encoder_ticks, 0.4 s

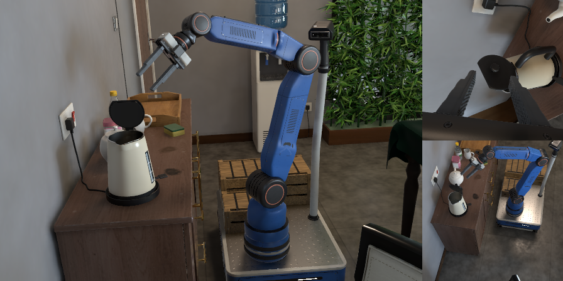R joints 67 -22 97 14 53 81, 512 -512 361, 48 -66 -58, -23 54 -81, 60. Camera 1997 -344 683, -94 2 -35, 4 100 -5
2814,1796,3147,2208,2646,2972,60

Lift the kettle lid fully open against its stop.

2817,1819,3050,2180,2780,3000,60
